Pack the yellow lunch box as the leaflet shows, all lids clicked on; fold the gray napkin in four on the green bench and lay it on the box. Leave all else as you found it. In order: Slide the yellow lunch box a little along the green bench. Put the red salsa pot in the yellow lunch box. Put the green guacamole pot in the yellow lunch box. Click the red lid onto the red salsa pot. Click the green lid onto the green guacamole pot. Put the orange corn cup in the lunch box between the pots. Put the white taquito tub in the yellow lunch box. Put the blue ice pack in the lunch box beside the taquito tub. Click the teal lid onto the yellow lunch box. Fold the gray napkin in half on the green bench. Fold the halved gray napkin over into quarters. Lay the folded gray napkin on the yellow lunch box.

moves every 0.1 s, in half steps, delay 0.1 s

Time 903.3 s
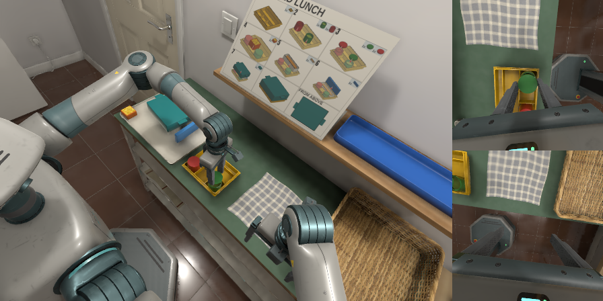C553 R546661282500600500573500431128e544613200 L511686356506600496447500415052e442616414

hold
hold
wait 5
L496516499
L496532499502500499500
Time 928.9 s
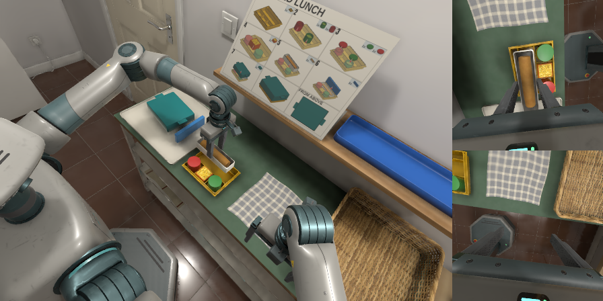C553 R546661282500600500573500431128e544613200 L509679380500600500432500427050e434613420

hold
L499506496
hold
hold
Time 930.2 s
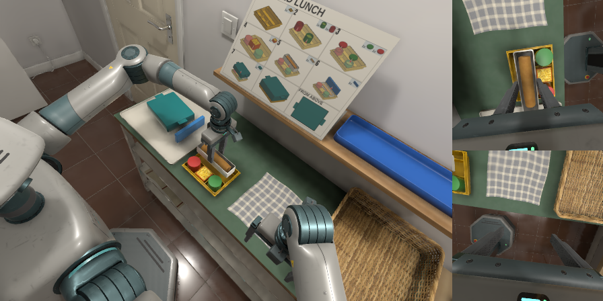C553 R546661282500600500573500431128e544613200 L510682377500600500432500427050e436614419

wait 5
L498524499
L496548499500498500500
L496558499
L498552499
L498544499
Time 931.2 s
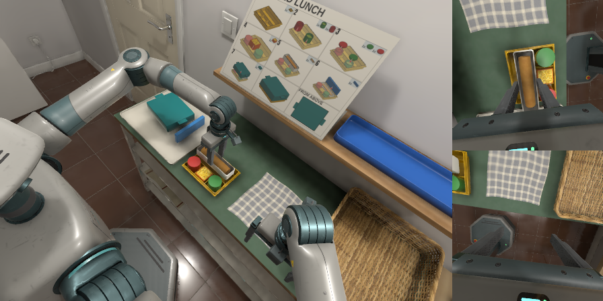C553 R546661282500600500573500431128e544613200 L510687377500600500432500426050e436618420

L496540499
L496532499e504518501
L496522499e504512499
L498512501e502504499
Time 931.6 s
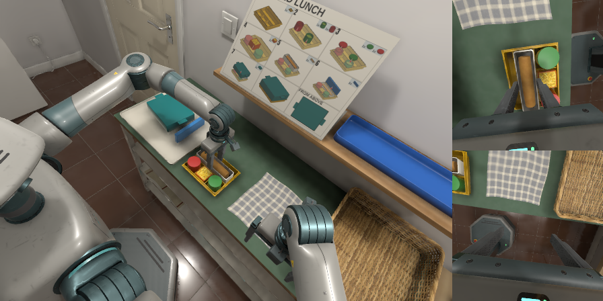C553 R546661282500600500573500431128e544613200 L510694377500600500432500426050e437622420

hold
hold
hold
L498496499
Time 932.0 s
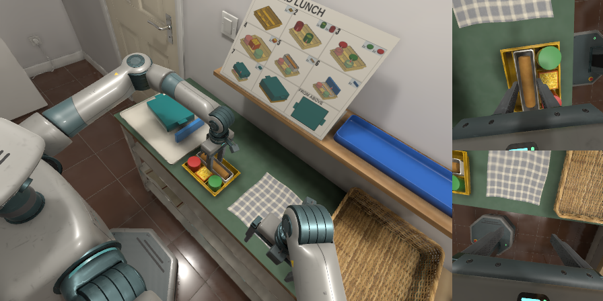C553 R546661282500600500573500431128e544613200 L510696377500600500433500426050e437622420

hold
hold
hold
L498498499500500500515
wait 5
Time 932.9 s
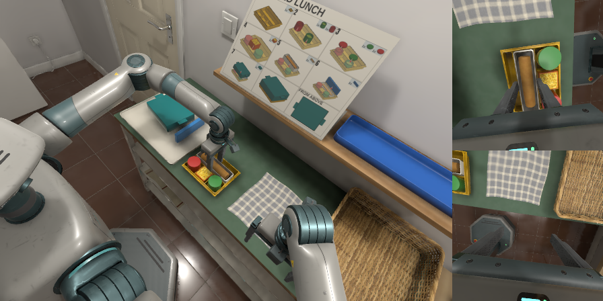C553 R546661282500600500573500431128e544613200 L510696377500600500433500426064e437622420

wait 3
L496496499
L496480501500496500500
L495454503500492500500
L494434507500480500500
L490428514500468500500
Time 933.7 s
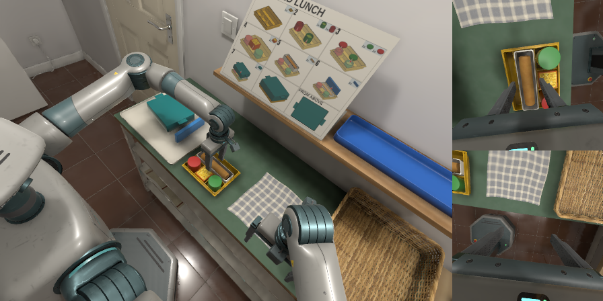C553 R546661282500600500573500431128e544613200 L510694377500600500434500425065e437621420

L483434522500458500500
L476444533500452500500
L471458542500450500500e464470517
L467470549500450500500e459474521
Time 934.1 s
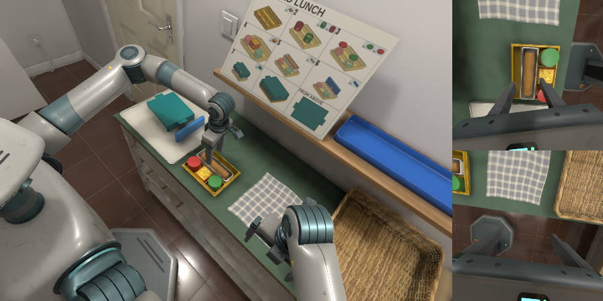C553 R546661282500600500573500431128e544613200 L508683380500600500450500414065e433615421

L464482552500450500500
L461488556500448500500
L461494556500448500500
L461498557500448500500
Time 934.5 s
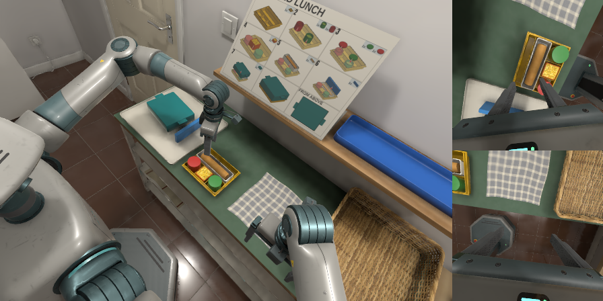C553 R546661282500600500573500431128e544613200 L503680388500600500476500403065e426611425

L461498557500450500500
L461498557500450500500
L461498557500450500500e455494520
L461498557500450500500
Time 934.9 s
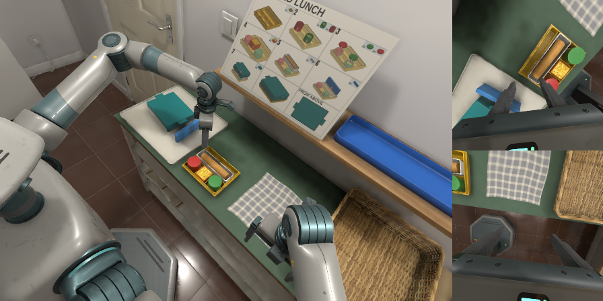C553 R546661282500600500573500431128e544613200 L497679398500600500504500400065e418611430

L461498557500448500500
L461498557500448500500
L463498558500448500500
L463500558500450500500
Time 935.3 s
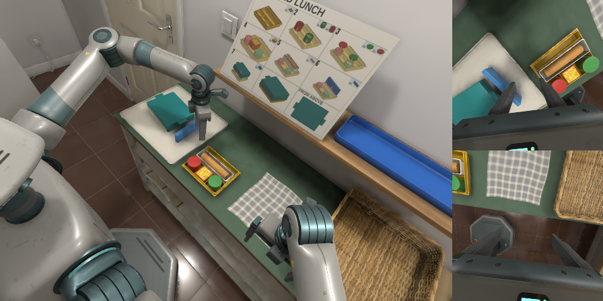C553 R546661282500600500573500431128e544613200 L492679407500600500532500405065e410610433

L461500557500450500500
L461500557500450500500e459496513
L461502557500450500500
L461504556502450501500
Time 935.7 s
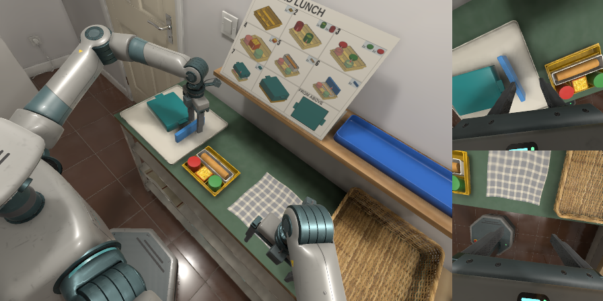C553 R546661282500600500573500431128e544613200 L486680416500600499557499418065e403610436

L465510550500458500500
L472514540
L482514528
L490510514
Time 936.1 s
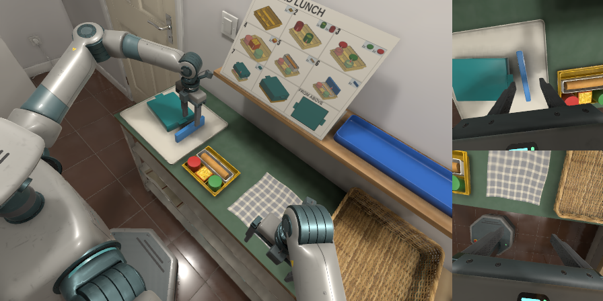C553 R546661282500600500573500431128e544613200 L481681424500600499574499433065e397610438

hold
L496500501
hold
hold
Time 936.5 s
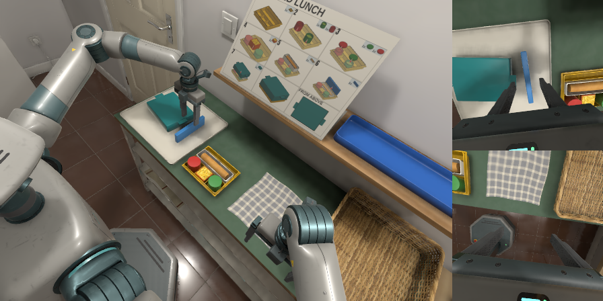C553 R546661282500600500573500431128e544613200 L480682426500600499575499434065e395611438

L498528499502500501469
L498556499
L498568499502502501500
L498558501e507528506
L498536499e503514503
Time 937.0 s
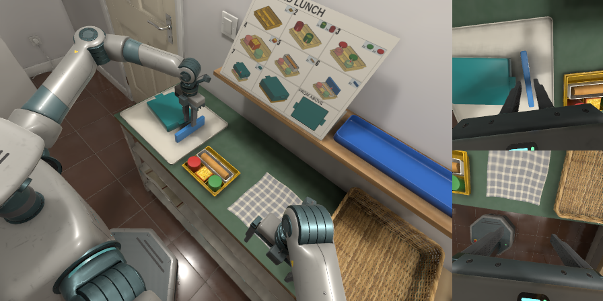C553 R546661282500600500573500431128e544613200 L480689426500600500575500434034e396614439

L496518499
hold
hold
hold
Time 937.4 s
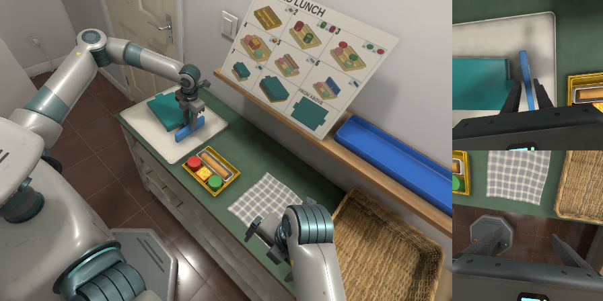C553 R546661282500600500573500431128e544613200 L480694426500600500575500434034e396616439

hold
L498498499500500500479
hold
hold
hold
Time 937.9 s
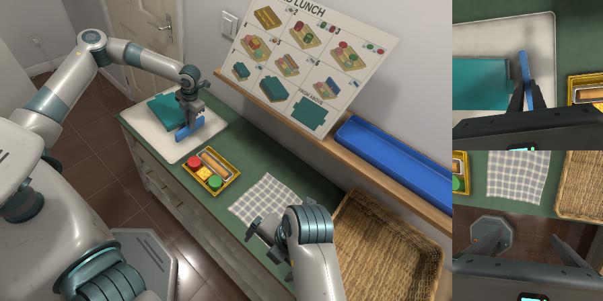C553 R546661282500600500573500431128e544613200 L480694426500600500575501434018e397616439

hold
L498496501
L498480499500502500500
L498452499500508500500
L502432494501518498500
L507426490501532498500
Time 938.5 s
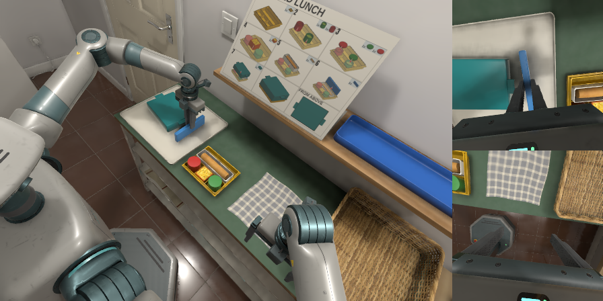C553 R546661282500600500573500431128e544613200 L480692426499600500574501433018e397615439

L512432480500542500500
L520442472500548500500
L526454466500550500500
L532464459500552500500e540484482
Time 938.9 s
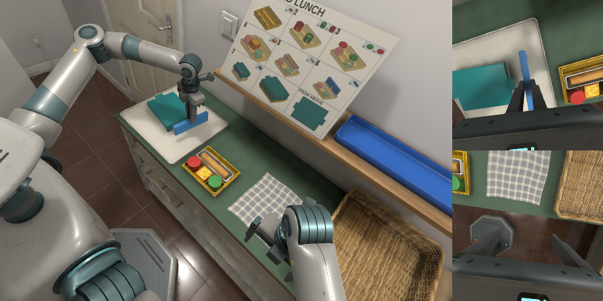C553 R546661282500600500573500431128e544613200 L482681424500600500559500420018e398611438

L534474454500552500500
L538484448500552500500
L538490446500550500500
L536496446500550500500
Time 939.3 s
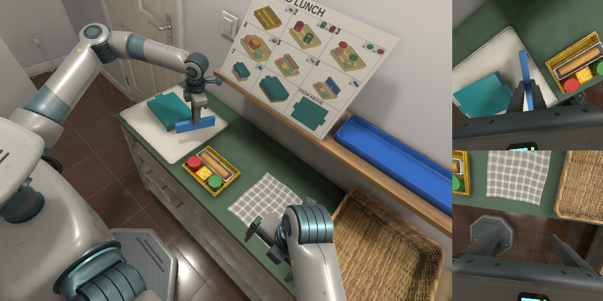C553 R546661282500600500573500431128e544613200 L488676417500600501534501406018e404609435

L536496448501550498500
L536498446501552498500
L538498446501550498500e552504477
L540498447500550500500e555504474
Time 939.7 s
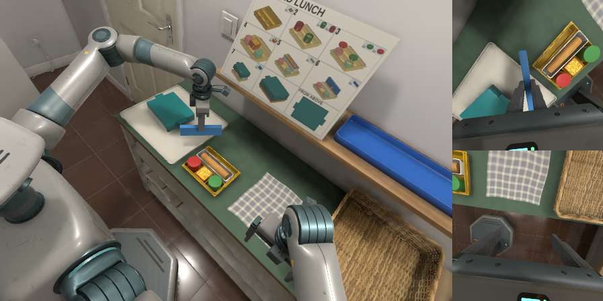C553 R546661282500600500573500431128e544613200 L494676408500600501507501400018e412610432

L541496449500550500500e556502472
L543496452500552500500e556506472
L543498452498552499500e554506472
L544498454499552498500e554510472
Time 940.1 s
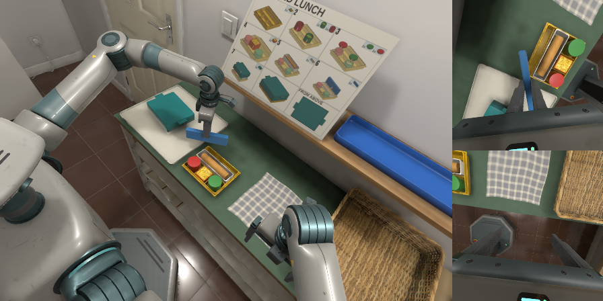C553 R546661282500600500573500431128e544613200 L501676400500600501479501402018e420610428

L546500455501550498500
L546500455501550498500
L546502455501550498500
L546504455500550500500
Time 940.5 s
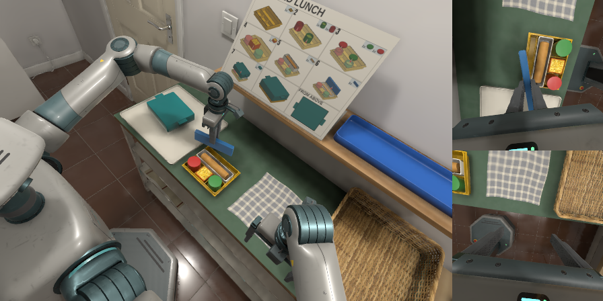C553 R546661282500600500573500431128e544613200 L508676393500600500453501412018e428611423

L541508460500542500500
L532512468
L521512479
L510508488501504498500
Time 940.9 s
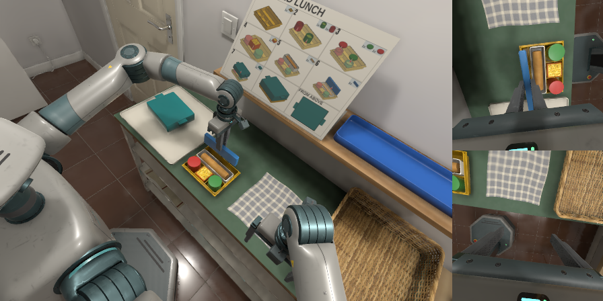C553 R546661282500600500573500431128e544613200 L515678386500600500433500426018e436614418

hold
hold
hold
hold
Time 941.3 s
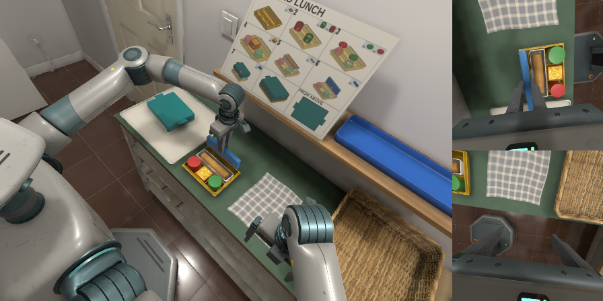C553 R546661282500600500573500431128e544613200 L517679385501600500432501427018e438615418

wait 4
L496522501
L496546501499502502500e508526502
L496558499e508530502
L498552499
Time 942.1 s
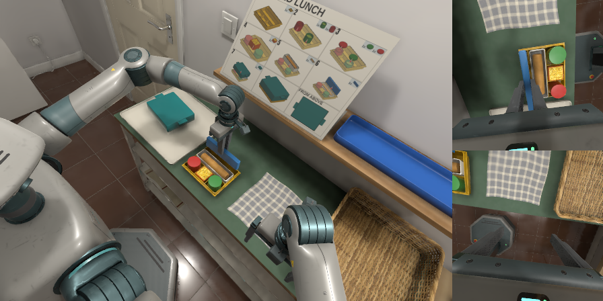C553 R546661282500600500573500431128e544613200 L517681385501600501432501427018e438616418

L496546499
L496538499
L496530499
L498522499
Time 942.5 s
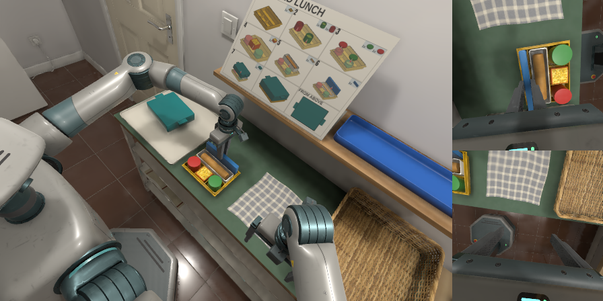C553 R546661282500600500573500431128e544613200 L517690385500600500431500427018e439620419

L498512499
hold
hold
hold
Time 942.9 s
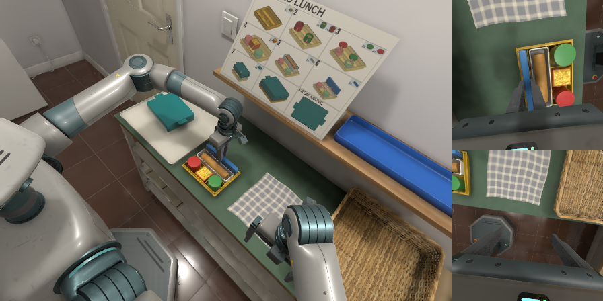C553 R546661282500600500573500431128e544613200 L517693385500600500431500427018e439622419

L496498501500500500514
hold
hold
L498498499
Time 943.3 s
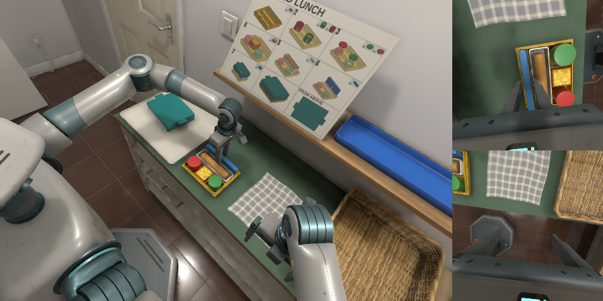C553 R546661282500600500573500431128e544613200 L517693385500600500431500427032e439622419

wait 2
L496490501
L492460506
L483430516
L456430544e456460525
L429450573500502500500
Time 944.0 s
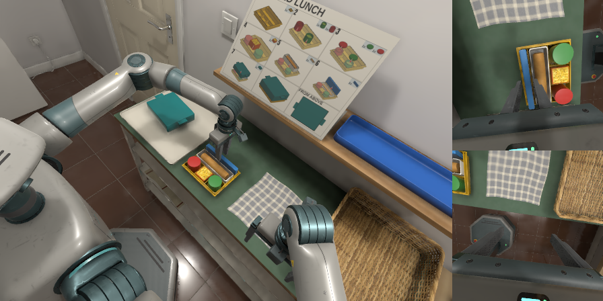C553 R546661282500600500573500431128e544613200 L516689386500600500431500427032e438620419

L407474600500504500500
L396490610
L395496614498504499500e383508567
L394498611500504500500e386510559
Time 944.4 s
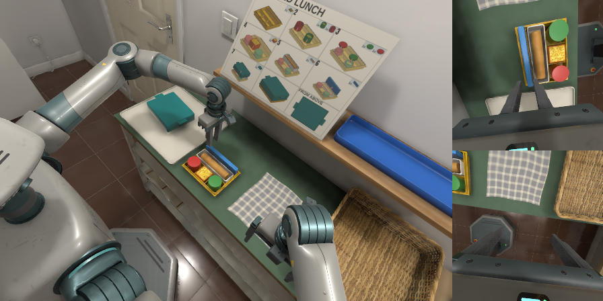C553 R546661282500600500573500431128e544613200 L504683399500600500430500428032e424617428

L393498613500504500500e383508552
L393498613500504500500e383510546
L392500615500504500500e385514540
L393500613500506500500e389514533
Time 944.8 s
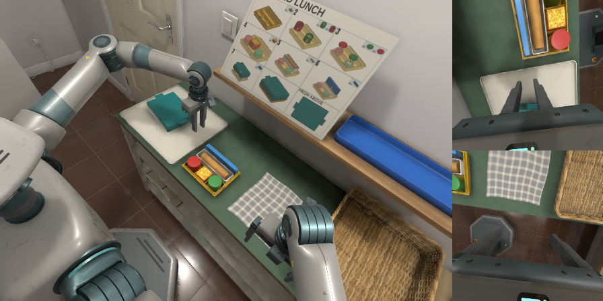C553 R546661282500600500573500431128e544613200 L490683415501600500429500430032e405618437

L393500613e392518528
L393498613499504502500e396512520
L393498613499504502500
L392498615502504501500
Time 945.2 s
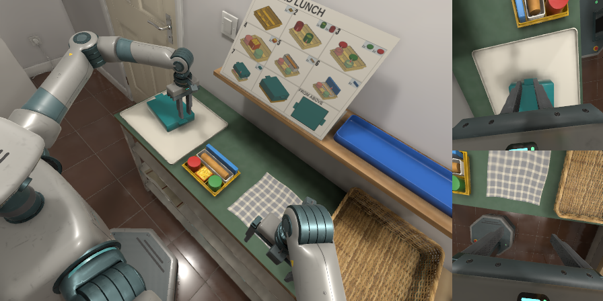C553 R546661282500600500573500431128e544613200 L472683435501600499427500432032e386620443

L392500615502504501500
L392500615502504501500
L393500613500504500500e421510500
L396502610500504500500
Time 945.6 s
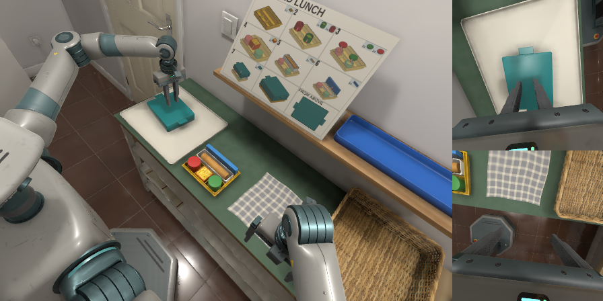C553 R546661282500600500573500431128e544613200 L455683454501600500425500434032e370623444

L405504600500504500500
L418508585502504501500
L438512564
L459516540
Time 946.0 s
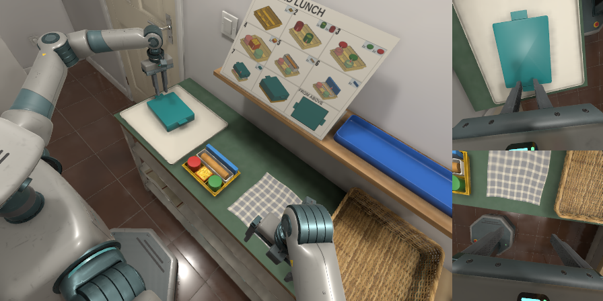C553 R546661282500600500573500431128e544613200 L440684470501600499424500435032e359625444

L477512523
hold
hold
L498500499
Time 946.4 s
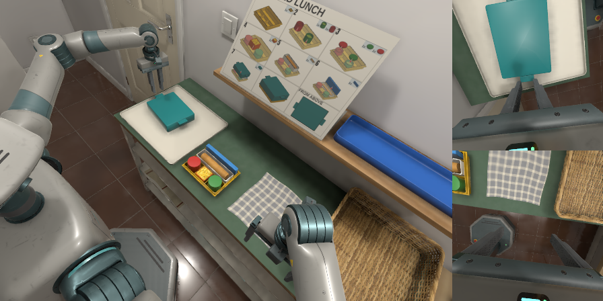C553 R546661282500600500573500431128e544613200 L435686476500600500423500436032e356627444

hold
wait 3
L501498496
hold
hold
